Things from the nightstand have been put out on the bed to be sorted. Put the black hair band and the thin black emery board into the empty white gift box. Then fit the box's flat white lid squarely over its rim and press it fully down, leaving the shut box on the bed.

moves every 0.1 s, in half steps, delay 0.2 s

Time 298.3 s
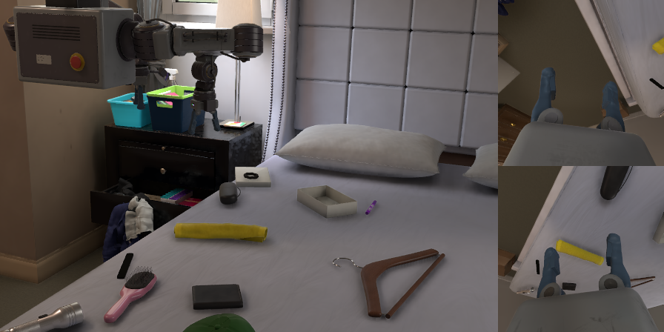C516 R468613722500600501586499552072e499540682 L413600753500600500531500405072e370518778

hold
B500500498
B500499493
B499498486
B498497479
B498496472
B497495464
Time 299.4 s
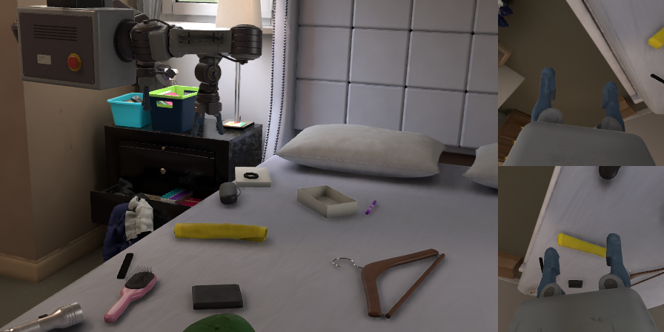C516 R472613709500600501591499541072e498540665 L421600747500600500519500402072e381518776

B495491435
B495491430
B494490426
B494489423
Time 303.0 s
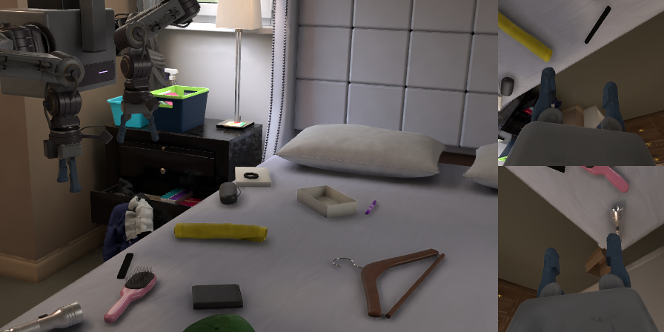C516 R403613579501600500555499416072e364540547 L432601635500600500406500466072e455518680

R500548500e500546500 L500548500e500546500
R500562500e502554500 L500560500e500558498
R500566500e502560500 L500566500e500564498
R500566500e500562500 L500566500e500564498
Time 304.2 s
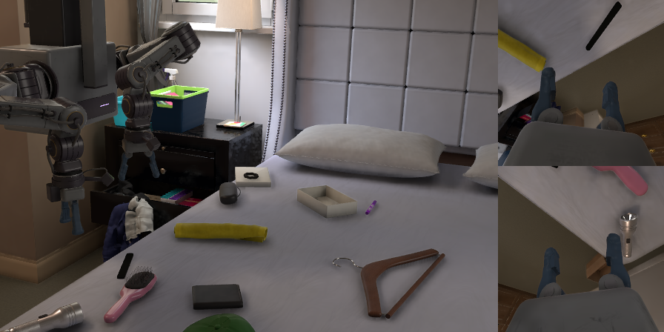C516 R403639579501600500555499416072e364565547 L432626635500600500406500466072e455542679

R500554500e500556500 L500556500e500556500
R500554500e500556500 L500554500e500554500
R500552500e500552500 L500552500e500554500
R500546500e498552500 L500546500e500550502
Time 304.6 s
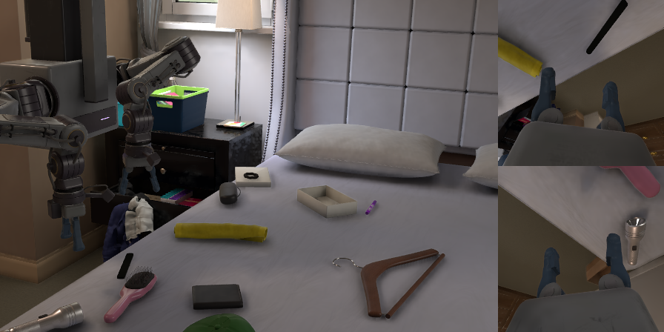C516 R403648579501600500555499416072e364574547 L432635635500600500406500466072e455552679

R500536500e498544500 L500534500e498540504
L500520500
hold
hold
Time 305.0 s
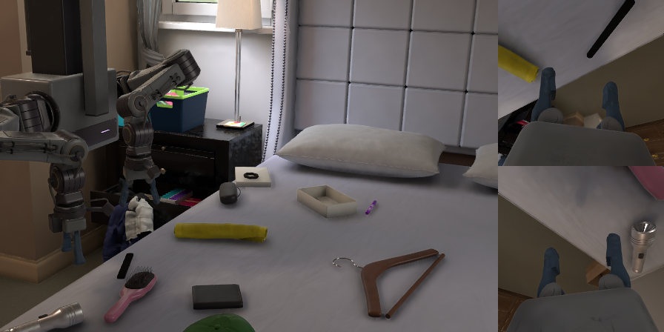C516 R403656579501600500555499416072e364583547 L432643635500600500406500466072e455560679

hold
hold
R522492480509492489500 L495514485488508497464
R547482457520484480500 L491526471476516496500
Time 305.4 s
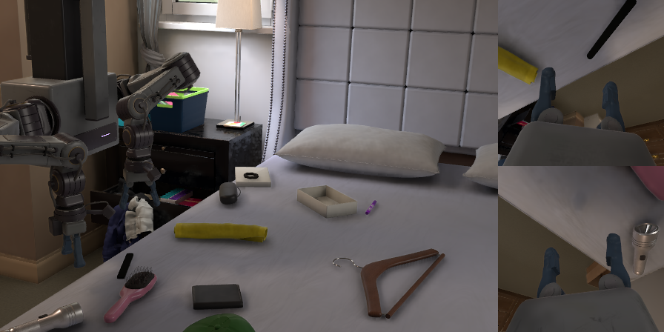C516 R403657579501600500555499416072e364584547 L432644635500600500406500466072e455561680

R565474438527480471500 L486534460464522494500
R569470431530478467500 L484536456460524494500
R571468431530476465500 L484536456461526492500
R571468431530476463500 L484536456461526492500
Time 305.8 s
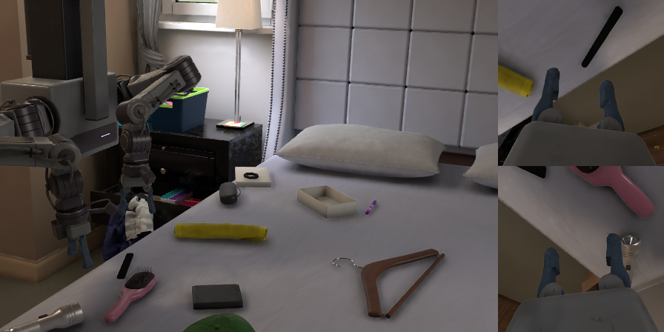C516 R410654573511599511561502421072e357585547 L431648631502599487403498474057e455563679

R570468429530476463500 L482538456461526492500
R567468433528478465500 L484542456461524492500
R549478451519484474500 L484548460466520495500
L486554462472516495500
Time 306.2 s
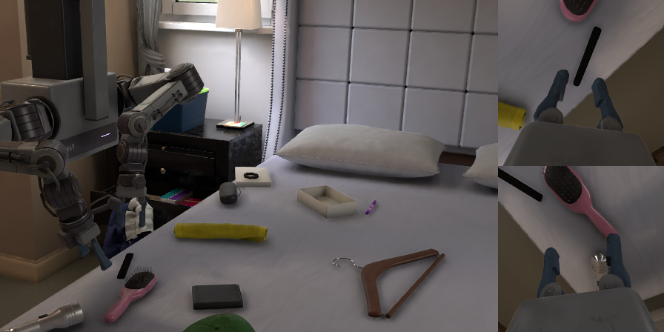C516 R422649562527591530572502430072e352586548 L428654624502594466401499489036e457568679

L485560466482510498500
L487562471488506499500
R500500500 L490554479494504499500
L493540485496502500500
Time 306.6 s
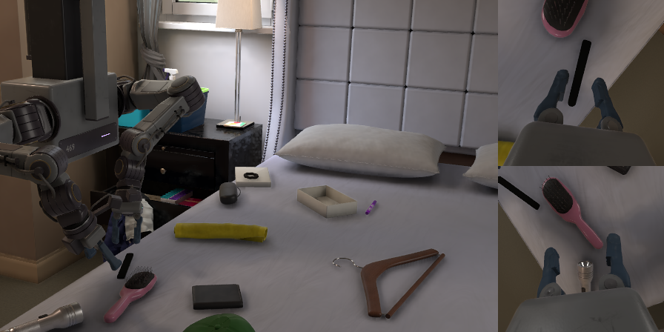C516 R426647557533587537576499435072e354585548 L426663617501588452400500498036e458577677

hold
L500510496
hold
hold
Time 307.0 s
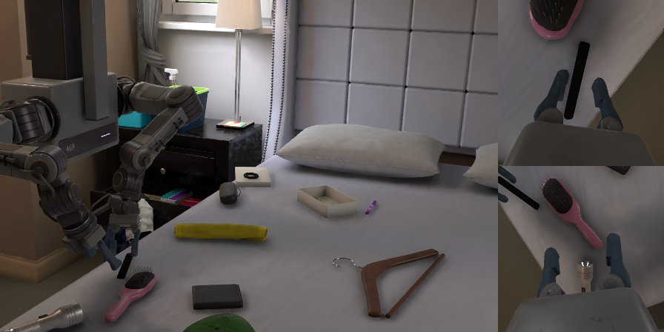C516 R426647557533587537575499434072e354585548 L425669615501587451400500499036e457584675

hold
L502522502
L504542502
L504550502
L504542502
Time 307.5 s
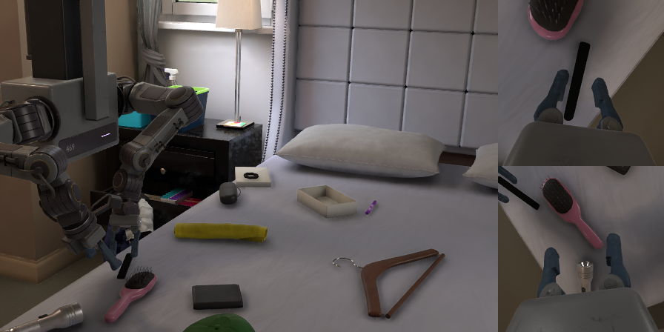C516 R426647557533587537575499434072e354585548 L425670615501587450400500499036e457584675

L502526502
hold
hold
hold
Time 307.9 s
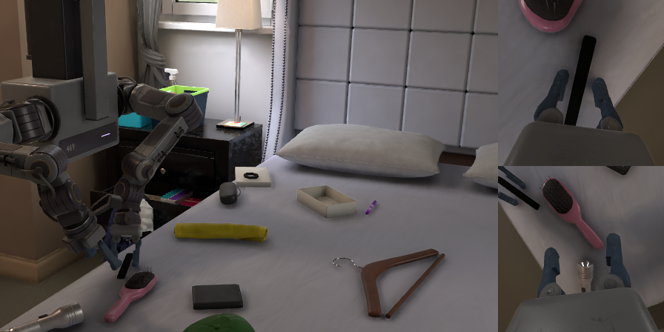C516 R427647557533587537575499434072e354585548 L425676615501587450400500499036e457589675

L500508500
L500506500502500500490
L500504500502500500490
L500504500500500500490
hold
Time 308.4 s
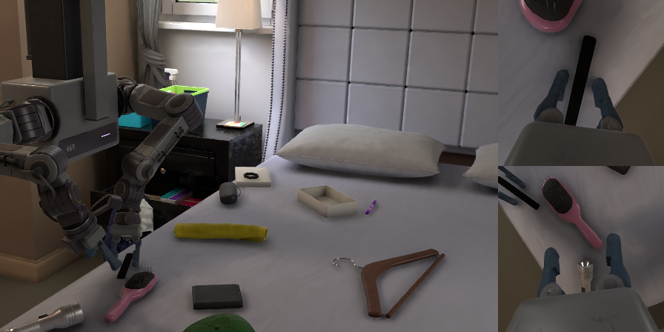C516 R426647557533587537575499434072e354585548 L425676615501587450400500499036e457589675

hold
L500504500500500500472
hold
hold
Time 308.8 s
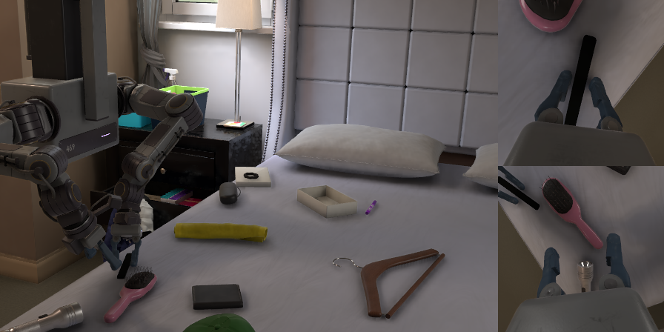C516 R426647557533587537575499434072e354585548 L425676615501587450400500499027e457589675

hold
hold
hold
hold
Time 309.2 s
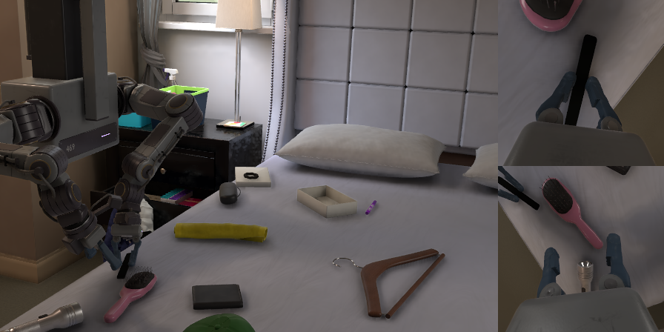C516 R427647557533587537575499434072e354585548 L425676615501587450400500499016e457589675

L500464498
L500424498
L500390500
L500380500
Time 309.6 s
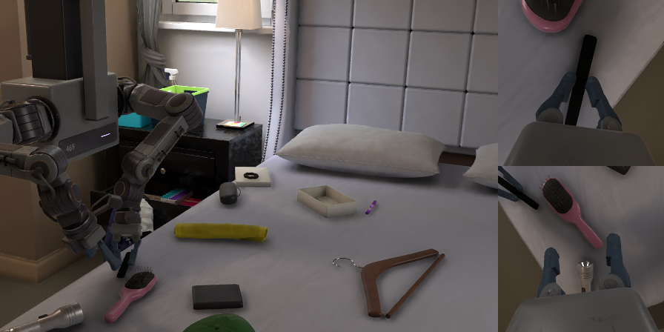C516 R426647557533587537575499434072e354585548 L425674615501587450400500499015e457588675

L500378500
L500382500
L500414500
hold
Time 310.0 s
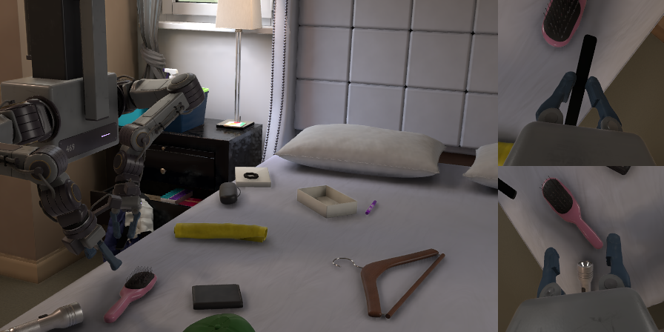C516 R426647557533587537575499434072e354585548 L425655615501587450400500499015e458575678

hold
hold
hold
hold
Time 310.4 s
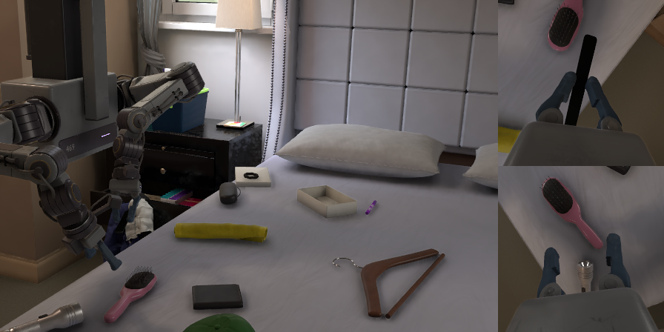C516 R426647557533587537575499434072e354585548 L425646615501587450400500499015e458568680

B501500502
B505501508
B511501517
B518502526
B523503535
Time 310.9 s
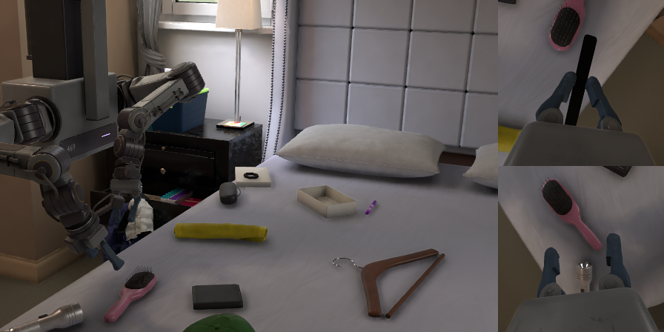C516 R429647557533587538576499435072e356585548 L427647616501587450400500497015e458568681

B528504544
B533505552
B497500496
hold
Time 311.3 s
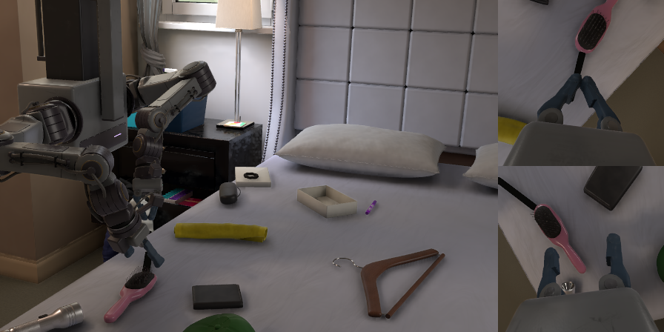C516 R451647561528587541583499444072e376585544 L442646619507587451401500486000e466568686

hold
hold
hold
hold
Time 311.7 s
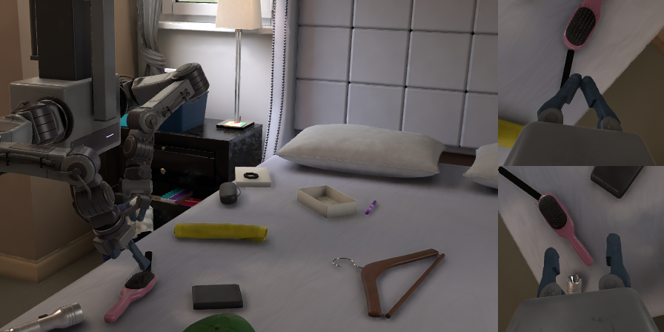C516 R441648560529587540581500442072e374585544 L434647618504587450401499489000e465568686

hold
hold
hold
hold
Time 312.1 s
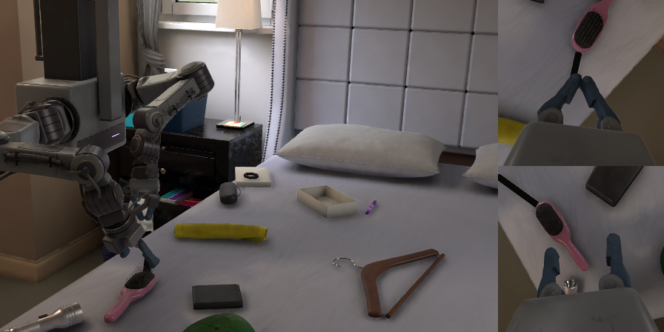C516 R445647560529587540582500442072e375585544 L438647618505587450401500489000e465568686

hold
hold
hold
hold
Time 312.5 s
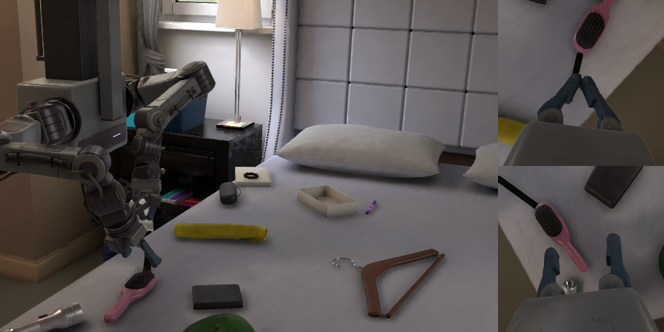C516 R446647560529587540582499442072e375585544 L439646618506587450401500489000e465568686

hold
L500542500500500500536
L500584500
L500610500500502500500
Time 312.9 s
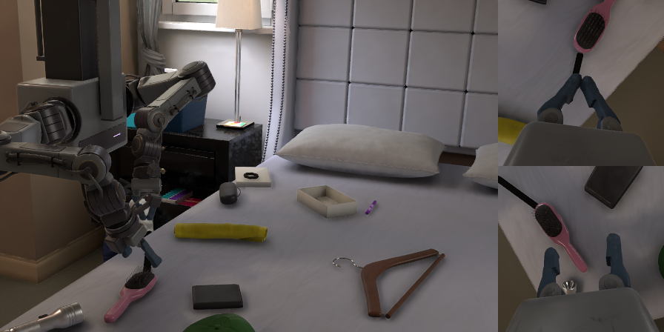C516 R446647560529587540582499442072e375585544 L439647618506587450401500489000e465568686

L498606500
L498584500500502500500
L500558502
L500532502
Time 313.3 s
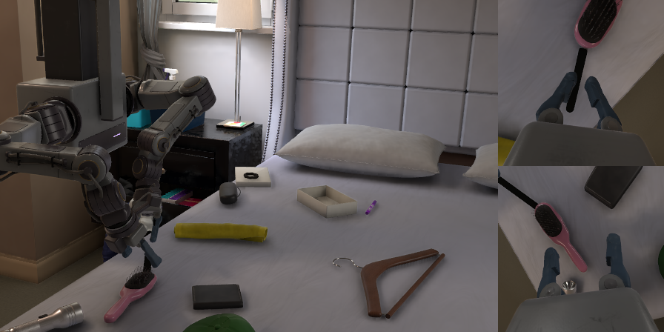C516 R446647560529587540582499442072e375585544 L439663618505587451401500490018e466578683

hold
hold
hold
hold
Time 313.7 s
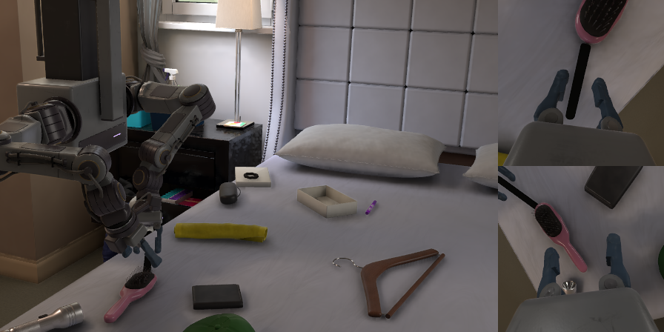C516 R446647560529587540582499442072e375585544 L439668618505587451401500490036e466583682

L498522498
L498544498
L498552498
L500542500
L500524500
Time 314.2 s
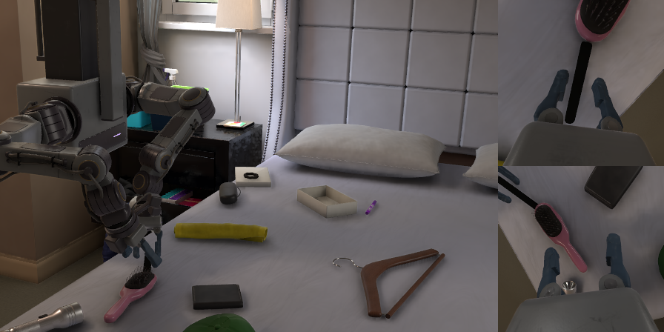C516 R446647560529587540582499442072e375585544 L439673618505587451401500490036e465585681

hold
hold
L500506500500500500490
L500506500500500500490
L500506500500500500490
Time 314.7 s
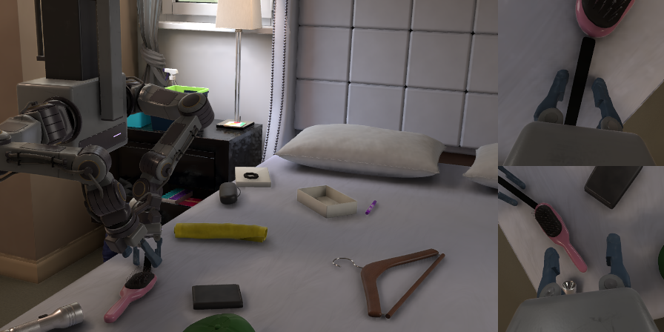C516 R446647560529587540582499442072e375585544 L439676618505587450401500490036e465589681

hold
L500506500502500500490
L500504500502500500490
L500504500502500500490
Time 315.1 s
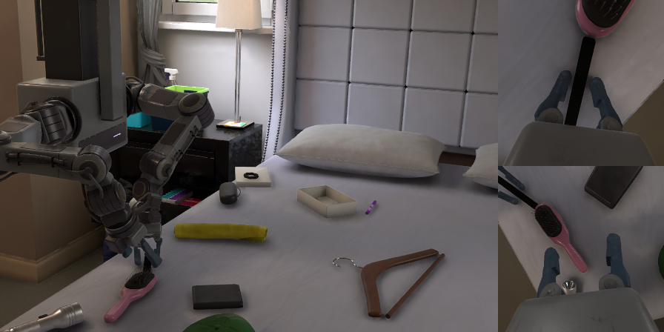C516 R446647560529587540582499442072e375585544 L439676618505587450401500490027e465589681

L498504500500500500490
L498504500500500500491
L500504500500500500492
L500504500500500500492
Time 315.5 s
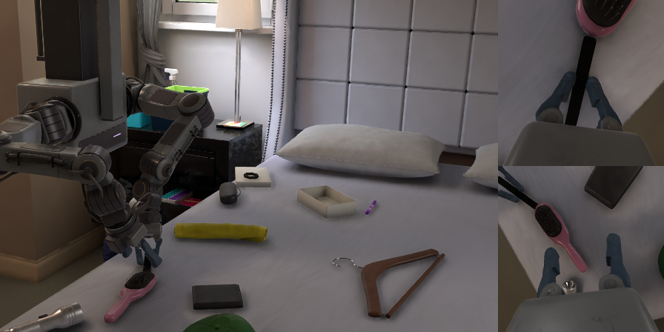C516 R446647560529587540582499442072e375585544 L439676618505587451400500490016e465589681

L500504500500500500492
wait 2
L499478510
L498448520
L498408524
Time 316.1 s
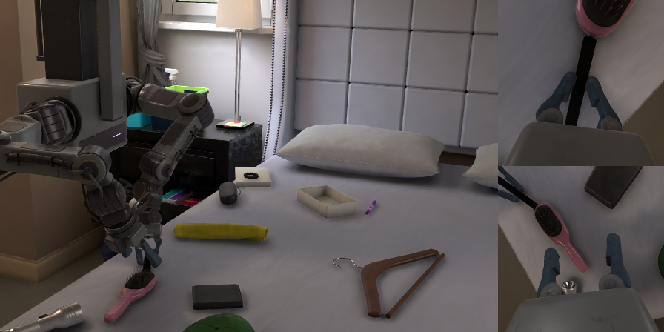C516 R446647560529587540582499442072e375585544 L439676618505587451400500490016e465589681

L498382524
L498364522
L498364520
L498400516
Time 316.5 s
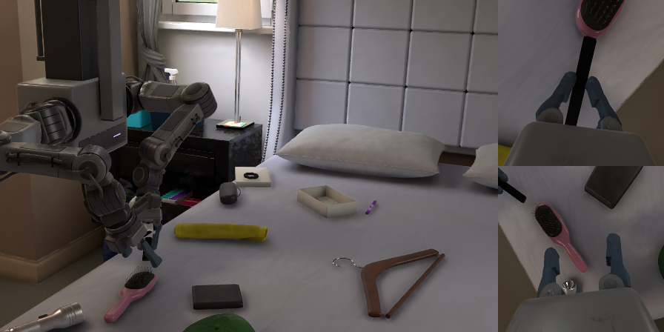C516 R446647560530587540582499442072e375585544 L438665622505587450400500490016e467580684

hold
hold
hold
hold
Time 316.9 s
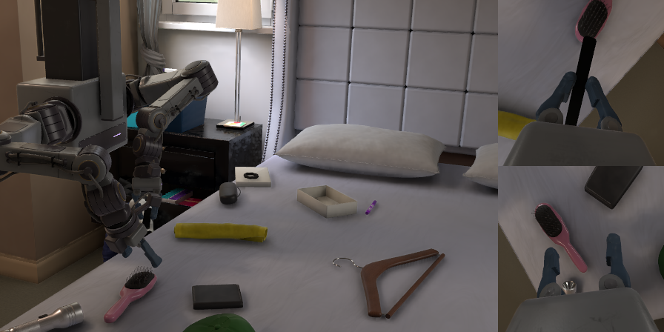C516 R446647560530587540582499442072e375585544 L438647624505587451400500490016e467567689

hold
B501500502
B505501508
B511501518
B518502528
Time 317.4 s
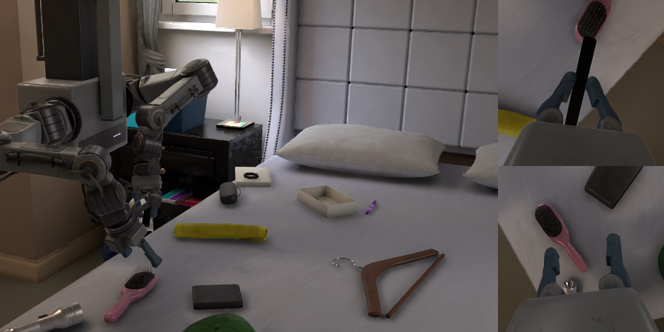C516 R446647560529587540582499442072e375585544 L438646624505587451401500490016e467567690

B524503538
B530505546
B534505554
B539506561
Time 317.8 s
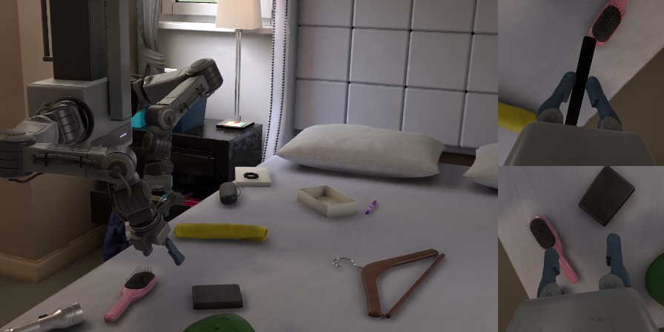C516 R460647564526587542586499449072e391585543 L448646627509587451402500483016e471567695

B542507568
B546508573
B549509578
B551509581
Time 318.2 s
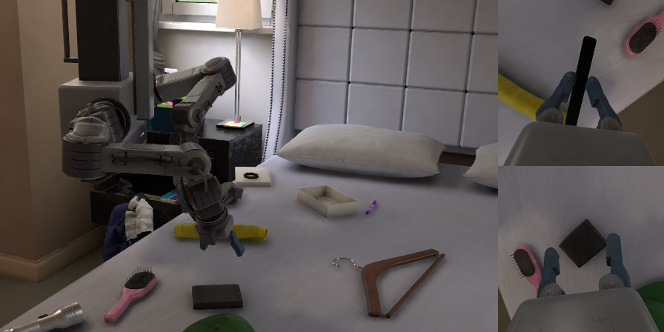C516 R493647577518587546593499464072e428585544 L469646637517587453406500466016e481567708

B552510583
B552510584
B552510583
B551509582
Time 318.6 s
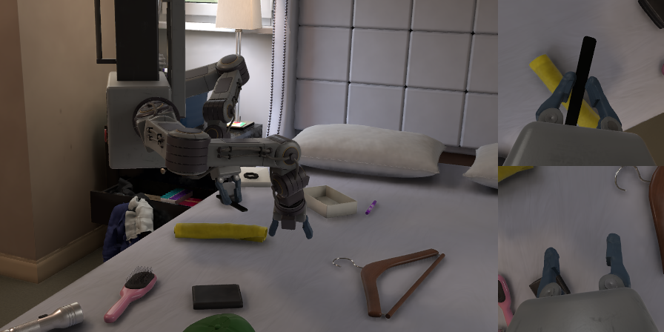C516 R532647604507587549599499487072e477585557 L495646657528587459417500445016e490567728

B550509580
B548508576
B545508571
B541507566
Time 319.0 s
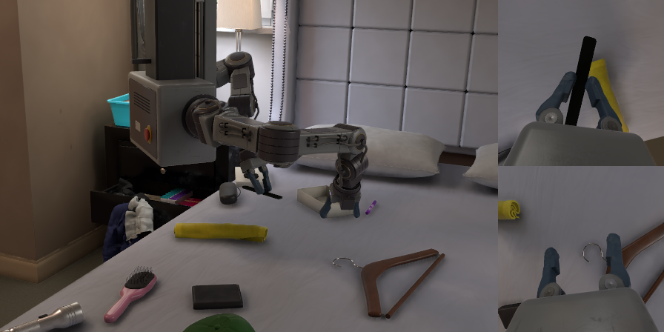C516 R565647640495587550599499511072e522585581 L516646682537587466432500426016e494567750

B537506559
B532505551
B527504543
B521503535
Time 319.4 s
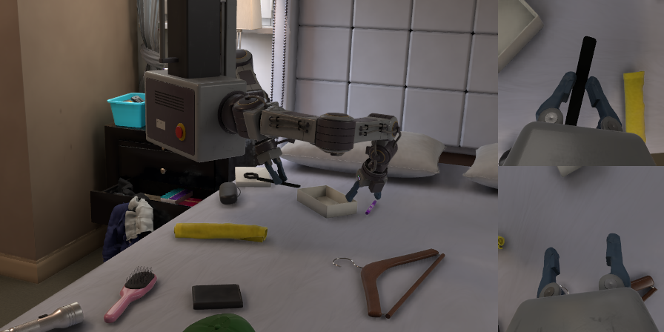C516 R584647674485587548595499530072e554585608 L529646707542587474448500415016e493567768

B516502525
B510501515
hold
hold
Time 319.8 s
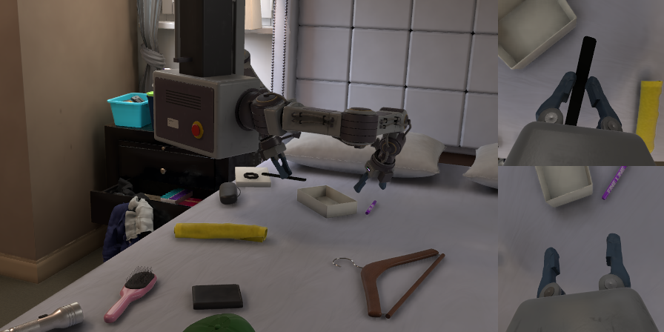C516 R592647695480587546591499540072e569585625 L533646721545587479457500410016e491567778

hold
hold
hold
L540512518500512500500
